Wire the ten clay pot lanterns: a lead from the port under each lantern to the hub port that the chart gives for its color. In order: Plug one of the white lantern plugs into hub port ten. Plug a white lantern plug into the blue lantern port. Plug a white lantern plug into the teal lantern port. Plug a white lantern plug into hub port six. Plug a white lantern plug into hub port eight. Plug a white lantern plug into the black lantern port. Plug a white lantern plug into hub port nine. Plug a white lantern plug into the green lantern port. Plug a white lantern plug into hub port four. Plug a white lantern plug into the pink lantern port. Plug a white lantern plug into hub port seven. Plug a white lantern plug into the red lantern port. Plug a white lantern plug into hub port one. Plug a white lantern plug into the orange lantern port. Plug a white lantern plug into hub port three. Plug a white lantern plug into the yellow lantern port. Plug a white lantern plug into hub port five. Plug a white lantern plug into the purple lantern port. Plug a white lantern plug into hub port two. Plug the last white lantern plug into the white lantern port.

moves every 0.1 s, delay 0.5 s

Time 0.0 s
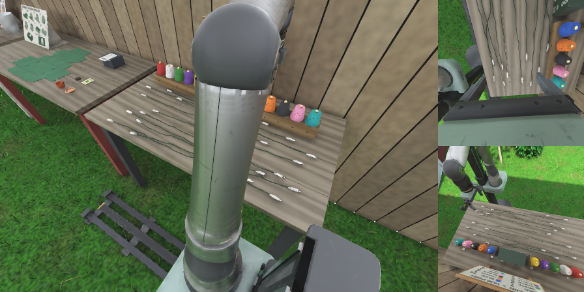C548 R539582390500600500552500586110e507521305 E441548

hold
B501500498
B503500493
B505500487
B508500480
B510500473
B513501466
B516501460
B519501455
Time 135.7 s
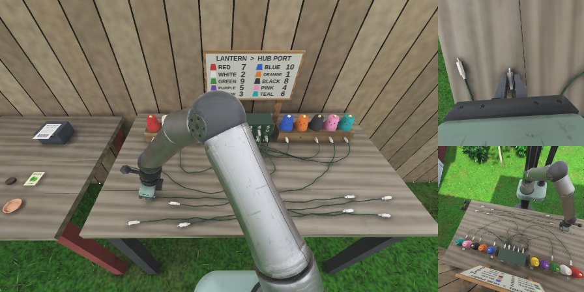C545 R433672348474597501503500600012e502549316 E500546

R513469510500506500500
R524467519499511500500
R532469525499514500500
R536474527500517499500
R538480529500518499500
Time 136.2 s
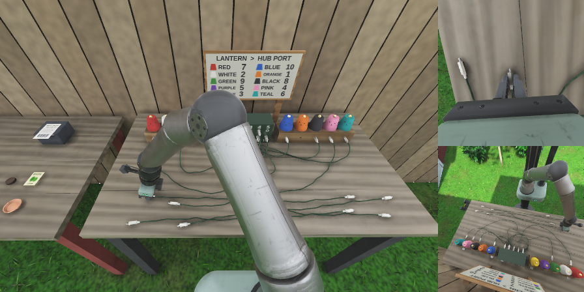C545 R433666348474596501503500600012e504546314 E500546

R539484530500518500500
R540487531500518500500
R539489529500518500500
R539491530500519500500
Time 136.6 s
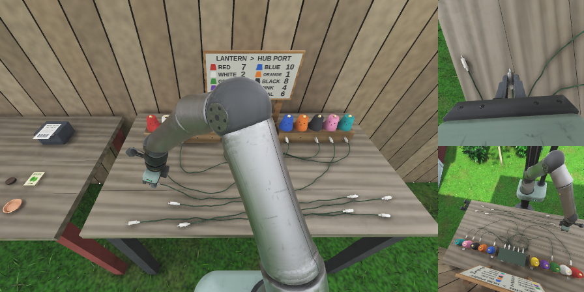C545 R446653358475597506524500597012e513538309 E500546

R539493531500519500500
R538494530500518499500
R539495530500518499500
R539495530501518500500
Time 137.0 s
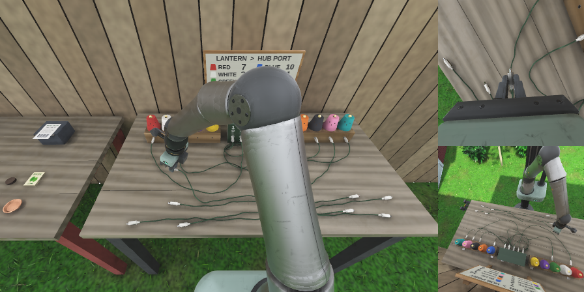C545 R463647371477597512550501587012e520535307 E500546

R539496530501519500500
R538497529500519500500
R538498529500518500500
R538499529500518500500
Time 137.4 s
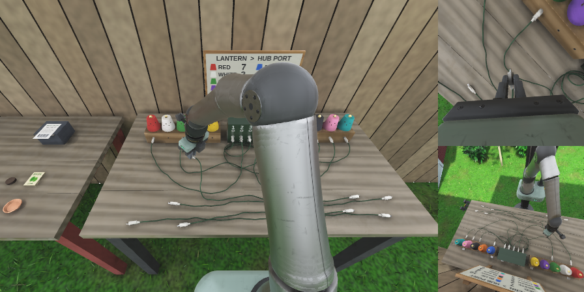C545 R479644383481597517570501572012e524534308 E500546

R536501527500518500500
R535505527500518499500
R534507526500518499500
R530512525500518500500
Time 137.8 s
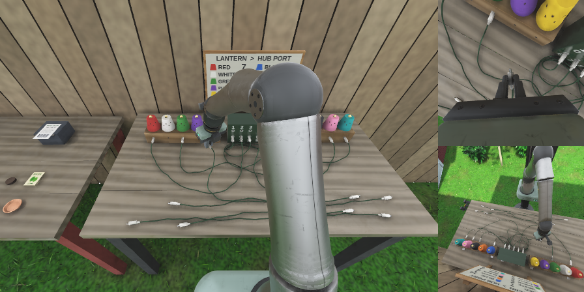C545 R496643396487597522587501549012e527536312 E500546

R524515524501516500500
R514517519501512500500
R504517512500508500500
R501510506500504499500
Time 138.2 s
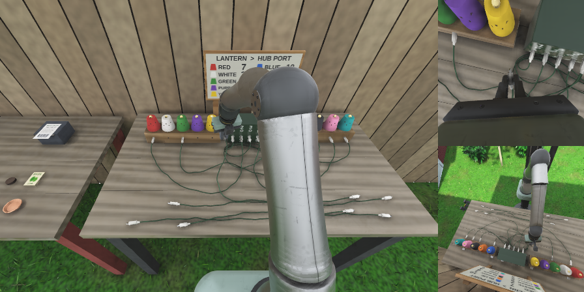C545 R514644409495597525598500520012e528541318 E500546

R500503502
hold
hold
R499500503499500500500
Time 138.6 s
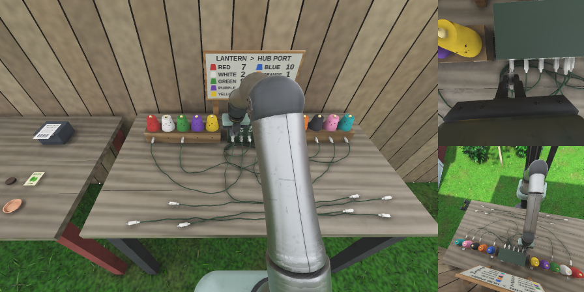C545 R521650417499597526600501502012e526548325 E500546

R499500506498500501500
R499501508498499501500
R500500507499499500500
R500500507
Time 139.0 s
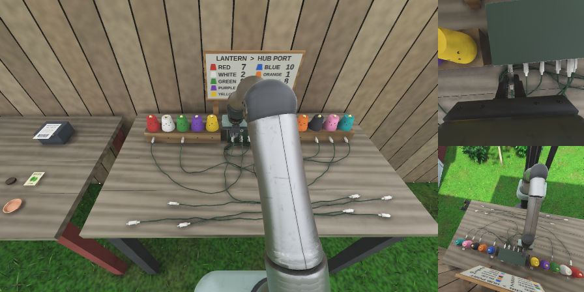C545 R521652418500597526600500499012e526549325 E500546

R499501509
R499501510
R499501511
R499501510
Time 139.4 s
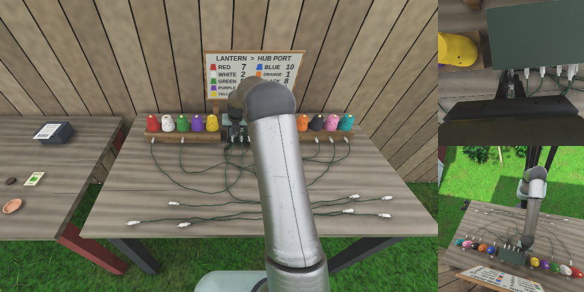C545 R520652421500597523600500500012e526551328 E500546

hold
R499501505
R499501502
R499501500
